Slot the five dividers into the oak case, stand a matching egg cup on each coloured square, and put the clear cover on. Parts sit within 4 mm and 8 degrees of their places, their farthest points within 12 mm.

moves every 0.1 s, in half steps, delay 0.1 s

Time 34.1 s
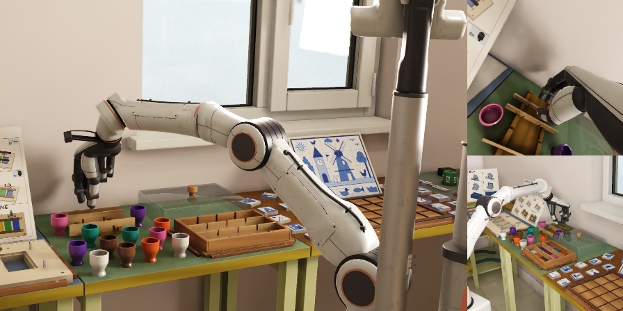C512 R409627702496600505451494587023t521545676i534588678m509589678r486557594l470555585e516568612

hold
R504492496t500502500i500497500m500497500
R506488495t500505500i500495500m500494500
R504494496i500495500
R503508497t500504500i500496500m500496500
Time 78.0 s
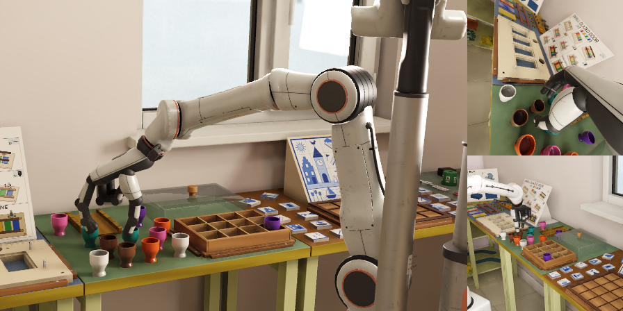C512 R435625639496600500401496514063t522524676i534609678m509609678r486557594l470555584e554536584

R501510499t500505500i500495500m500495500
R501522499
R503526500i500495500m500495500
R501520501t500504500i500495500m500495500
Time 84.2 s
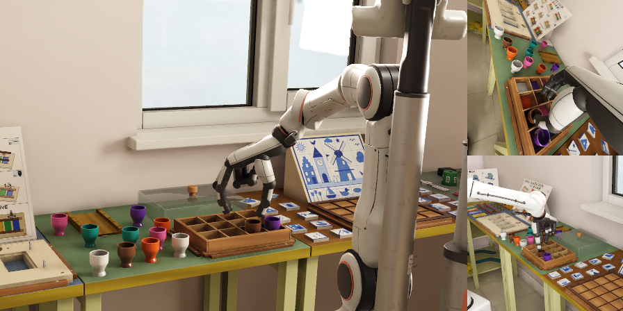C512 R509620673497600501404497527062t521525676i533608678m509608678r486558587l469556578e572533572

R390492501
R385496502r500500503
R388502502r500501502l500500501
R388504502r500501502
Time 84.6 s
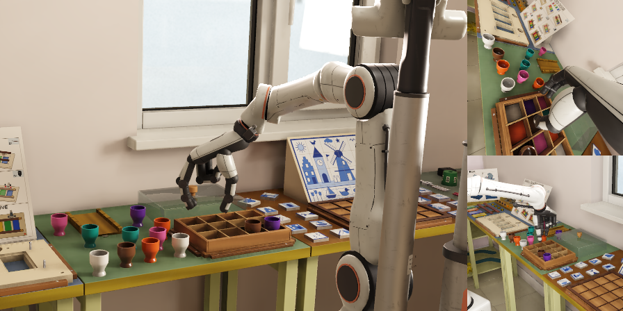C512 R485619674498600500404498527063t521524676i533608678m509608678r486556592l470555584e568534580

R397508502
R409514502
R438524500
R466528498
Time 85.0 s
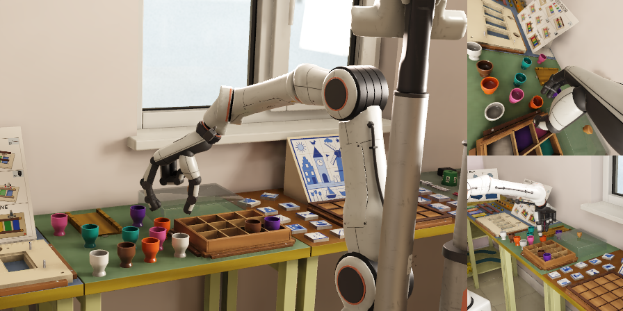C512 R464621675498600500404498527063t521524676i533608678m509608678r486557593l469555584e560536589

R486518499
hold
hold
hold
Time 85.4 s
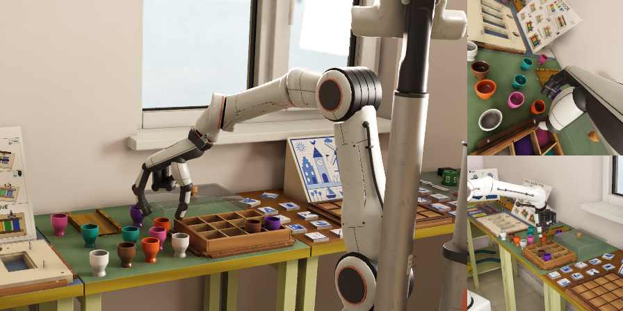C512 R461625675497600500404497527063t521524676i533608678m509608678r486557593l469555584e557537591

hold
hold
R504498499
hold
hold
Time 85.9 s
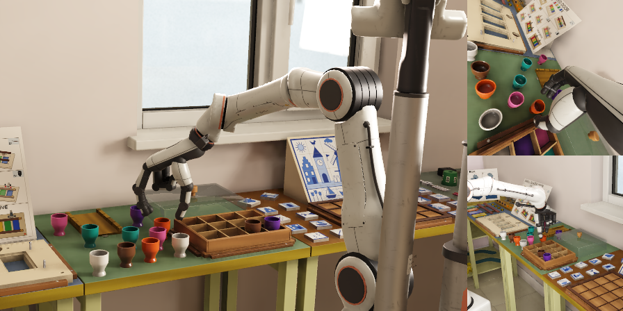C512 R461625675496600500404497527063t521524676i533608678m509608678r486557593l469555584e558537591

hold
R501510499t500505500i500496500m500495500
R501522499
R501526499t500505500i500496500m500495500
R501520499t500504500i500496500m500495500
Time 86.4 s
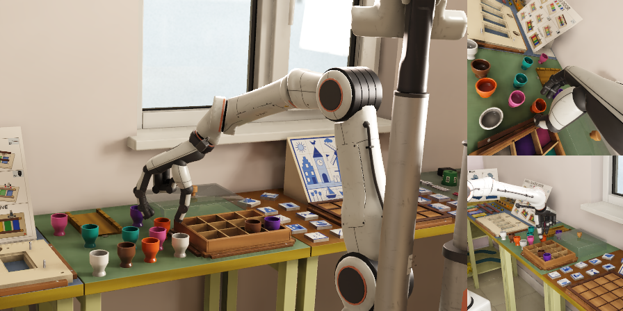C512 R462627675497600500404497527056t521528677i533605678m509604678r486557593l469555584e557537591

R503514500t500504500i500496500m500495500
R503508500t500504500i500496500m500495500
R500502500t500504500i500496500m500495500
Rt500504500i500496500m500495500
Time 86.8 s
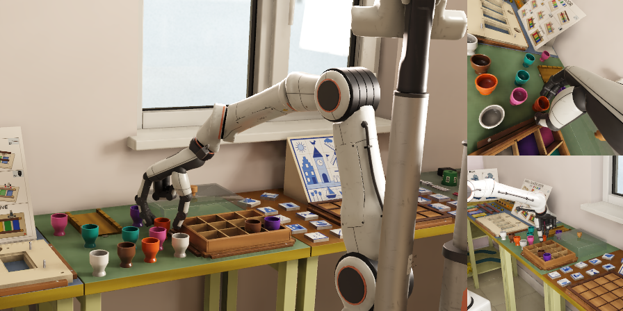C512 R462631675497600500404497527046t521532677i533601678m509598678r486557593l469555584e557537592

R501498499t500504500i500496500m500495500
Rt500504500i500496500m500495500
Rt500504500i500496500m500495500
R501494499t500499500i500496500m499500500
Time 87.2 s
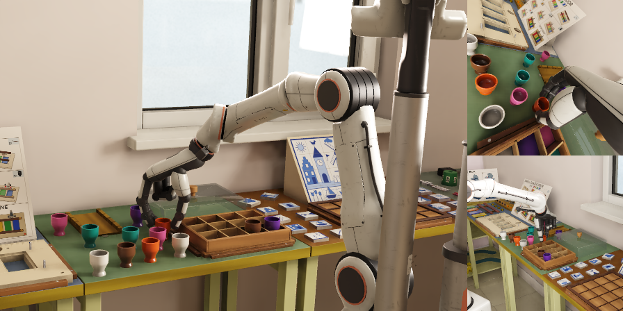C512 R462631675497600500404497527036t522537677i533595678m509592678r486557593l469555584e557537592

R504476499t500499500i500496501m500501500
R509456498i500496501
R530444494t500503500i500500499m500499500
R553446490t500508499i500499499m500496499r500500499l501500499
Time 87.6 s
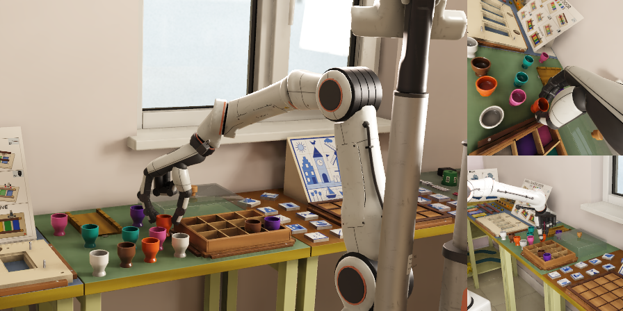C512 R462626675496600500404496527035t521535677i534591679m509592678r486557593l469555584e558537591

R577456484t501512497i499497498m500495498r500500496l501501496
R596472480t501513497i499494499m500494498
R604486481r500500496l501501496
R609496479i499493499m500493498r500500496l501501497
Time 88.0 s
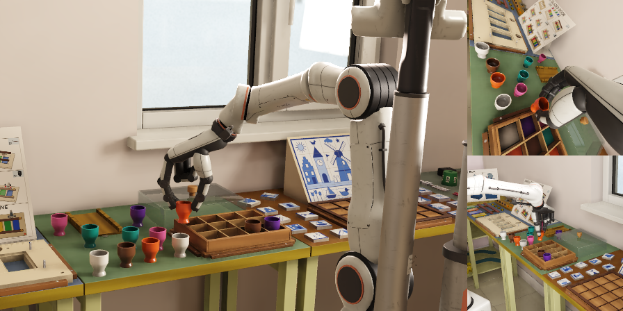C512 R477618672496600501404495527032t522539676i533592678m509591678r486557590l470556581e566534581

R603504479i499493498r500500496l501501497
R594508479r499501496l500501497
R573512485t500512497r499501496l500501497
R547516489
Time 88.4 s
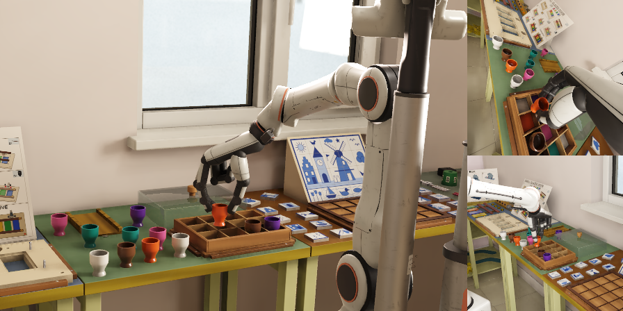C512 R499618667495600502404495527031t522538677i533591678m509591678r486557585l470557577e573533569

R523512495r500501497l500501497
R507504499
Rt501511498i500495499m499495498r500502498l500501498
Rt501509498i500496499m499496498
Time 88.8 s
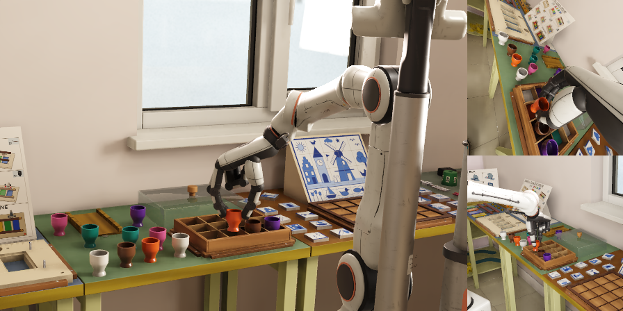C512 R505620666496600501404496527031t521538676i533591678m509590678r486558581l469559573e574533567

R501502499501500499500r499502499
R502510496510500499500t500509498m500496499r499502499
R502518496517500501500
R502524496513500502500
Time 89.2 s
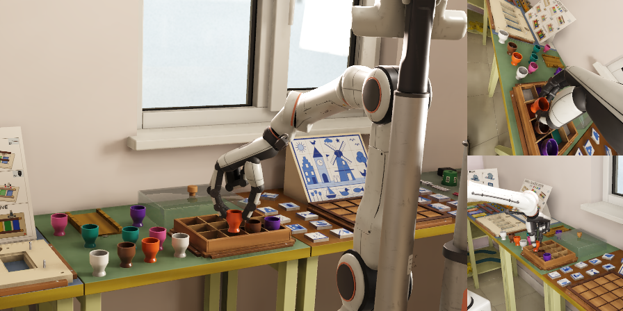C512 R505621666497600504404496527032t522538677i534591678m509591678r486560580l469560573e574534566

R501528499
R500524500
R501518499
R501510499
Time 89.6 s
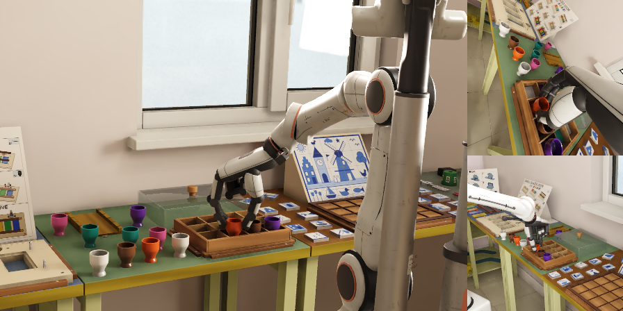C512 R505627666496600509404494527032t521538676i534591678m509591678r485561580l469560573e575534564

R500506500
hold
hold
hold
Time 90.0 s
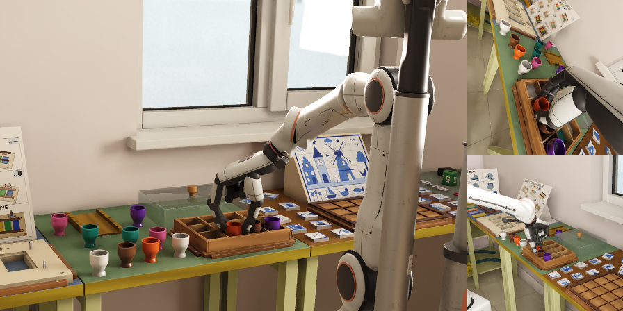C512 R505628666496600509404494527032t521538676i534591678m509591678r485561580l469560573e575534565

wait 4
R499500499t500504499i499498499m500498499
Rt500499500i500499500m500499500
Ri500501500m500501500
Rt500499500i500502500m500502500
R503498500t500498500i500503500m500503500
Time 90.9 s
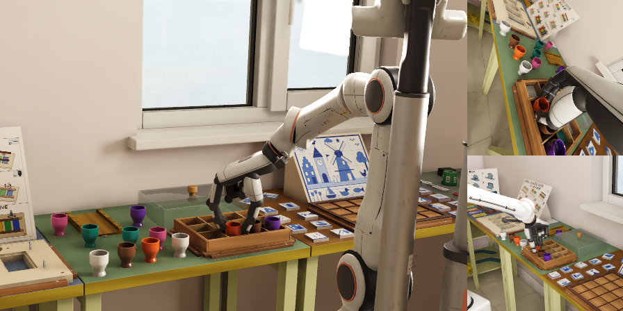C512 R505628666496600509404494527034t521537677i534592678m509591678r485561580l469560573e575534565

R503492500t500497500i500503500m500503500
R500474500t500490500i500509500m500510500r500499502l501497503
R496460498500502500500t500487500i500513500m500514500r500497509l500498504
R478458496500504500500t500491500i500511500r500499507l501497508
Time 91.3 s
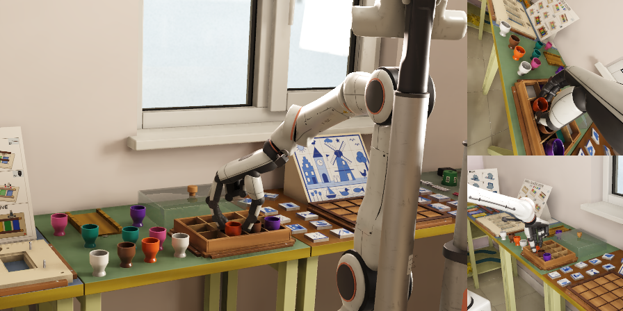C512 R505626666496600509404494527043t521533676i534597678m509597678r486560580l469559573e575534564

R455462492497506500500t500497500r500499504l500499505
R430474488497508500500r500500503l501500503
R412482483497510500500r500500503l501500502
R400488480496512501500r500500503l501500502
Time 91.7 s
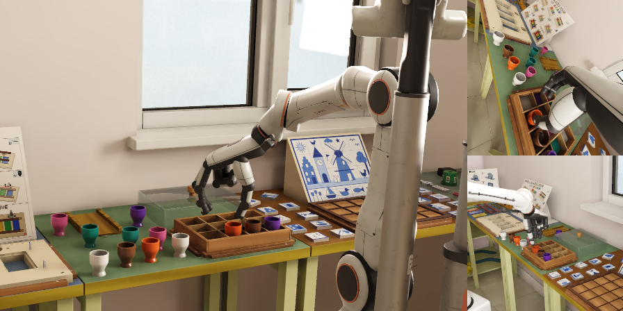C512 R496618664497600508405494531062t521524676i534608678m509608678r486558588l469556580e576534564

R396492481497512503500r500500503l500500502
R396498481497512503500l500500502
R398500480497512503500r500499502
R395504480498512504500r500499502l501499502
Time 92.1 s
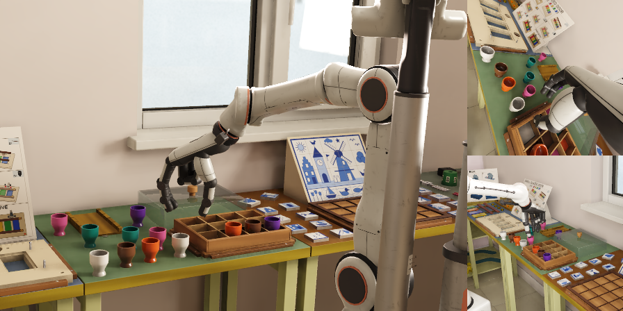C512 R474617660498600504408496540062t521525676i534608678m509608678r486558592l469556583e572533571

R396508481498512504500
R409514483498510504500
R421522485498510504500
R450530489
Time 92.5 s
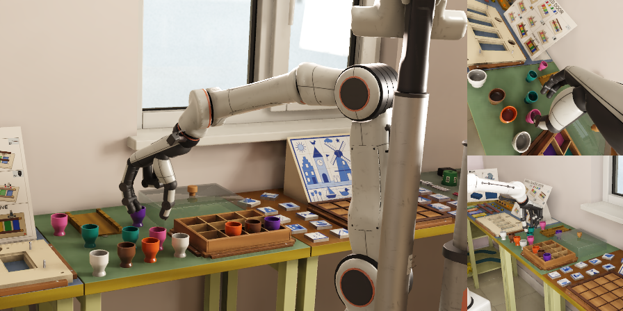C512 R452619656498600502412497548062t521525676i534608678m509608678r486557594l470555585e563534579

R476530495500504503500
R493520498
hold
hold
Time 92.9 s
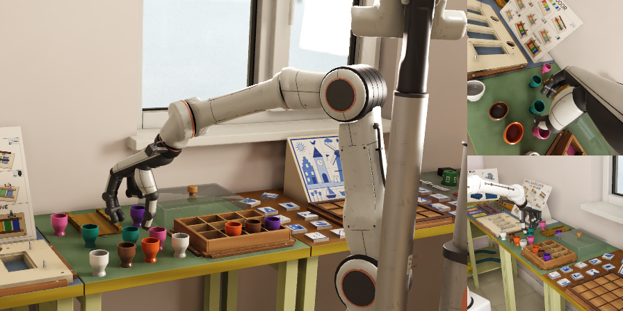C512 R445625655497600501414497551062t521525676i534608678m509608678r486557594l470555585e558535582

hold
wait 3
R503498500
hold
hold
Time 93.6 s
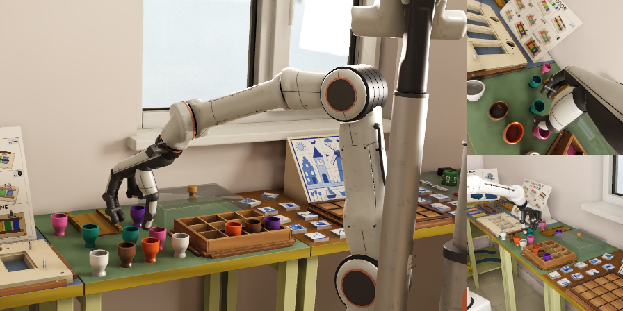C512 R445625655497600502414496551062t521525676i534608678m509608678r486557594l470555585e558535582

hold
R501510499t500505500i500495500m500494500
R501522499
R503526500t500505500i500495500m500494500
R503522500500500500500t500504500i500495500m500494500
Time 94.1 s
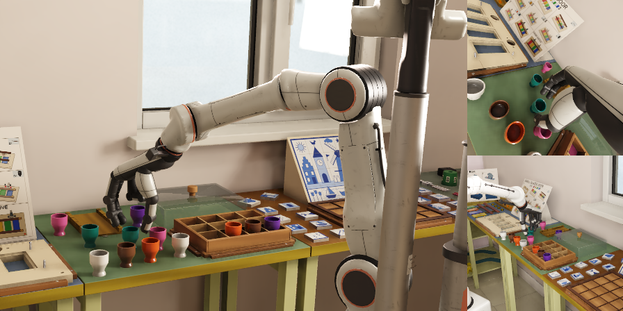C512 R445627655497600502414496551054t521528677i534604678m509604678r486557594l470555585e558535582

R503516500t500504500i500495500m500494500
R501510499t500504500i500495500m500494500
Rt500504500i500495500m500494500
Rt500504500i500495500m500494500
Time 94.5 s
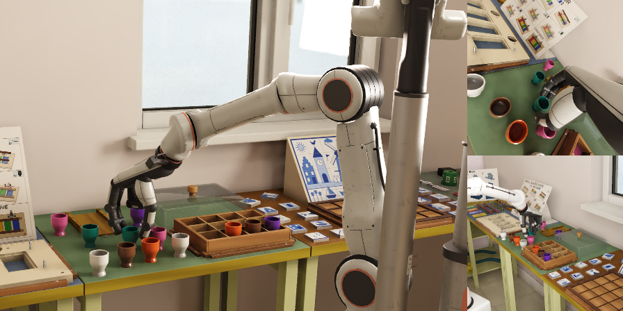C512 R445631655497600501414497551043t521533677i534598678m509596678r486557594l470555585e557536583

Rt500504500i500495500m500494500
Rt500504500i500495500m500494500
Rt499500500i500495500m500499499
R503494500t500501500i500499500m500498499
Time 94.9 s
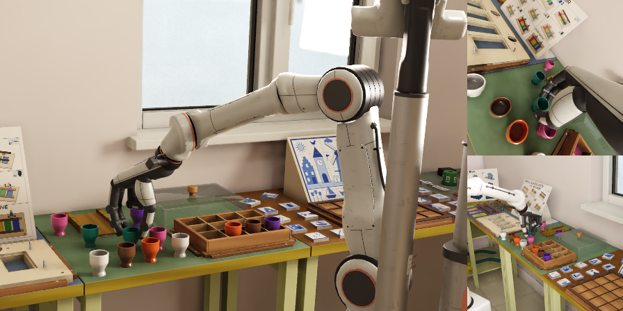C512 R445631655497600501414496551033t522537677i534592678m509589679r486557594l470555585e557536583

R503476500t500507498i499498499m500497498r500500499l500501499
R506454503500498500500t501512497i499497498m500494498r500500496l501500496
R521434511500494500500t501514497i499495498m500494498l501501496
R542426519500494500500i499494499r500500496l501501496
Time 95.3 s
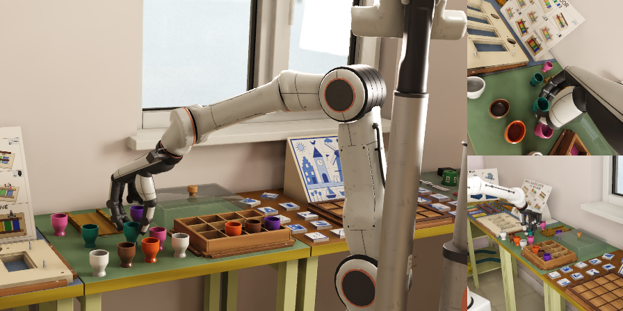C512 R445626655497600502414496551030t521538676i534591678m509588678r486557592l470556583e558535582

R564430528500494500500m500494498r500500496l501501496
R580446538499492499500t501511498r500501496
R591460544499490499500r500501496l500501497
R597472547499492499500r500501496l500501497
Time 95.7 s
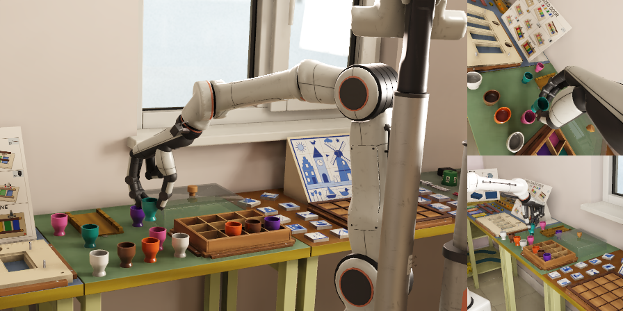C512 R458613661497600502411496546030t522538676i534591678m509588678r486557587l470557578e565534578

R600484547499492499500
R601490548499492499500r500501496l500501497
R600496547499492499500
R600500547499492499500
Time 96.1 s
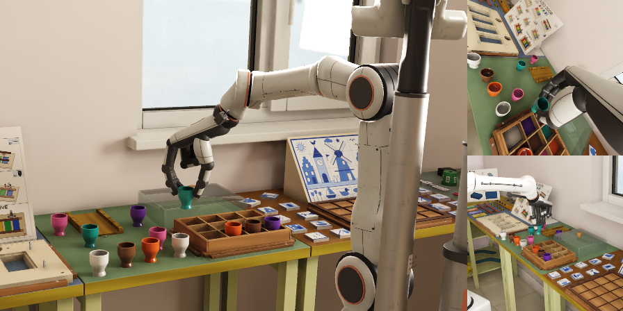C512 R478608671496600501408496540030t522538676i533591678m509588678r486558582l470558575e569534576

R600504547500492497500r499502498l500501499
R598508546500492497500
R601514548499492496500
R597518547497492497500
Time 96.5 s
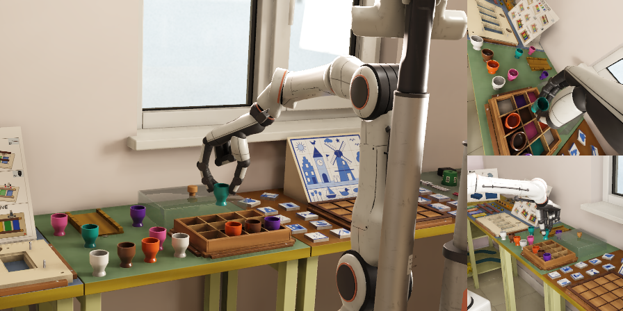C512 R500609681496600502406495534030t522538676i533591678m509588678r486560580l469559573e570534577

R591528544499492499500
R582538536499492499500
R555544525
R529540514500496497500
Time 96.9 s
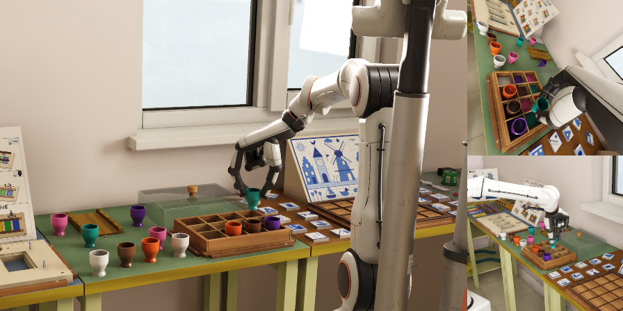C512 R519614690495600501404495528030t522538676i533591678m509588678r486560580l469560572e571535585

R511524503
R504510499
R501500499
hold
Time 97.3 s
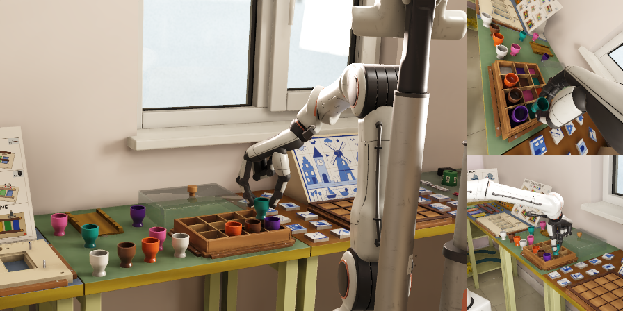C512 R523620692496600501404496527030t522538677i533591678m509588678r486560580l469560572e571535588

hold
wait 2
R499500499
hold
hold
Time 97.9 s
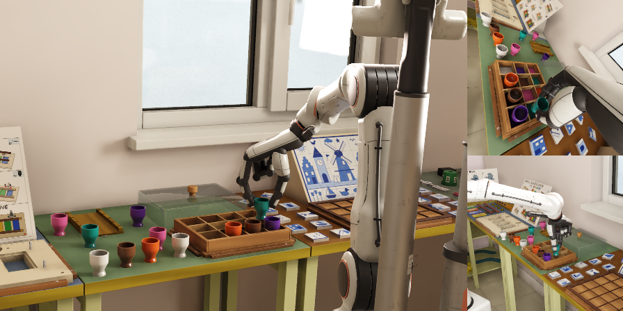C512 R522620692497600501404497527030t522538677i533591678m509588678r486560580l469560572e571535588

R500498497
hold
R500504500
R501514504
R503524506
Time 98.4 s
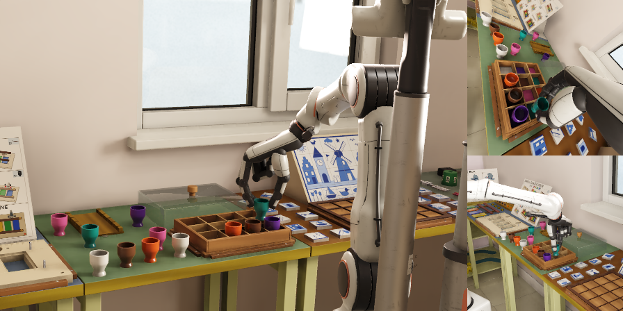C512 R522621692497600501404497527030t522538677i533591678m509588678r486560580l469560572e571535588

R501528504
R500524500
R500520497
R501514499
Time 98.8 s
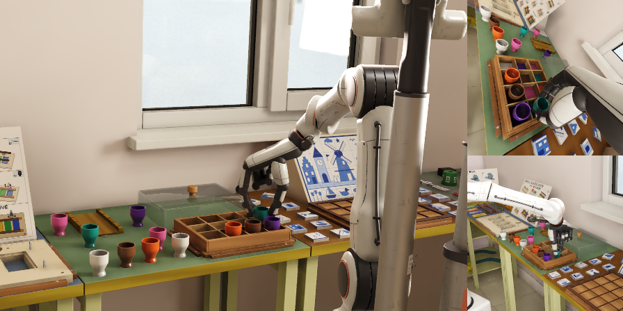C512 R523627693497600501404497527030t522538677i533591678m509588678r486560580l469560572e570536590

R501508499
R500502500
hold
hold
hold
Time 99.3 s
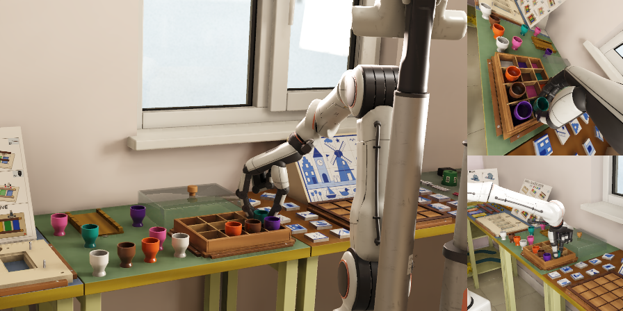C512 R523629693497600501404497527030t522538677i533591678m509588678r486560580l469560572e570536591

R501500499t500506499i500497499m500497499
Rt500499500i500499500m500499500
Ri500501500m500501500
Rt500498500i500502500m500502500
R500498497t500498500i500503500m500502500
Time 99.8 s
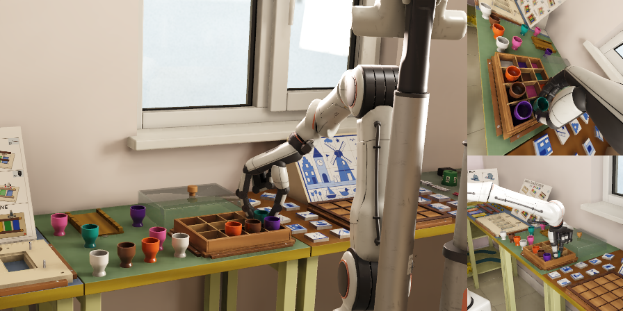C512 R523629693497600501404497527032t522537677i534592678m509589678r486560580l469560572e570536591

R500492497t500497500i500503500m500503500
R499474499t500492500i500508500m500512500r500500504l501497503
R496460498t500488500i500513500m500516500r500498505l500498504
R482458489500496500500i500512500m500514500r500496506l501497508
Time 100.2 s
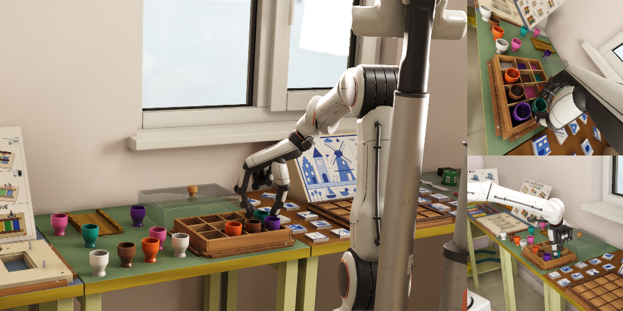C512 R522625693497600501404496527046t521531677i534599678m509598678r486560582l469558574e570536590

R463464477500494500500t500496500r500498507l501499505
R441472465500492500500r500499506
R426480454500492500500r500501505l501500502
R415488448500490500500r500500503l500500502
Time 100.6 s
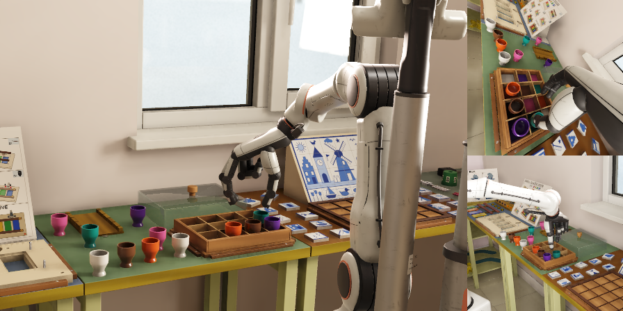C512 R513618687497600501403497522063t521524677i534609678m509608678r486557590l469556580e570535586

R409492445500490500500r500500503l500500502
R410496446499490501500l500500502
R412496445500490503500l501500502
R413498446500490503500
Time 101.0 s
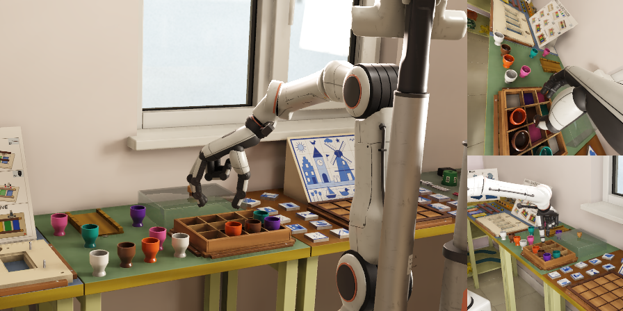C512 R493617676498600500401498515063t521525677i534609678m509608678r486557593l469556583e568534583

R412502445500490503500
R410506446500488503500
R412508448500488503500
R423514454500492503500
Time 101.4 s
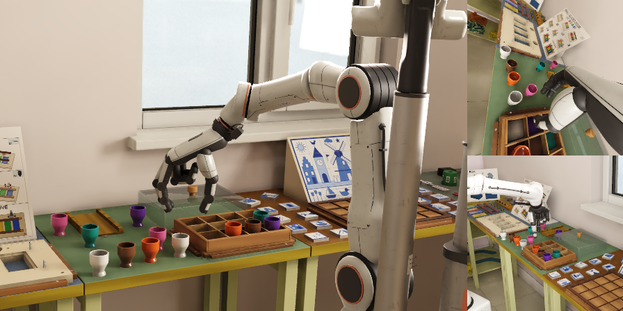C512 R474618664498600500400498507063t521525677i534609678m509608678r486557594l470556584e565534583

R433522459500492503500
R456528473
R478530488500496503500
R493520495
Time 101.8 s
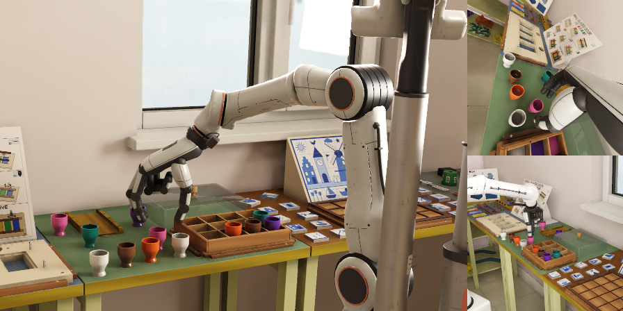C512 R461623657498600500400498502063t521525677i534609678m509608678r486557594l470556584e561535585

hold
hold
hold
hold
